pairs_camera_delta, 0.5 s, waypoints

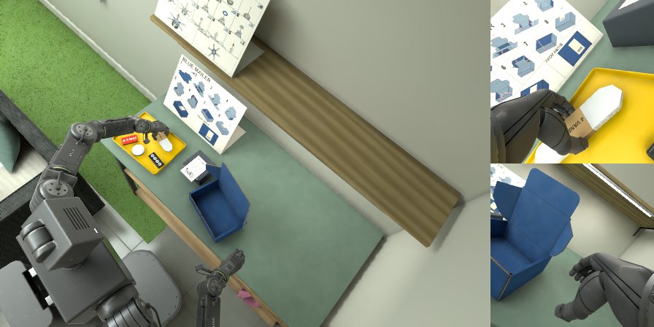R -56 377 1339, 2 8 100, 75 -66 4, 52, tips 12 7 105, 18 71 105, 3 71 105, -10 72 102, -23 74 92. L -420 -135 1657, -13 42 90, -82 46 -33, 39, tips 13 -12 105, 18 -64 105, 3 -64 105, -11 -63 102, -23 -60 92. Base. Camera 1505, 12 -42 -90

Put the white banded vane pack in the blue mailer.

R: position x=+0 y=+0 z=-1 rotation rx=+0.2 ry=-0.2 rz=+0.2 index index_x=+0 index_y=+0 index_z=+0 middle middle_x=+0 middle_y=+0 middle_z=+0 ring ring_x=+0 ring_y=+0 ring_z=+0 little little_x=+0 little_y=+0 little_z=+0 | L: position x=+26 y=+6 z=-65 grip=-14 thumb thumb_x=+0 thumb_y=-22 thumb_z=-4 index index_x=+0 index_y=+13 index_z=-2 middle middle_x=+0 middle_y=+6 middle_z=-1 ring ring_x=+0 ring_y=+4 ring_z=-1 little little_x=+0 little_y=+0 little_z=+0 | base forward=+0 left=+0 turn_left=+0.0
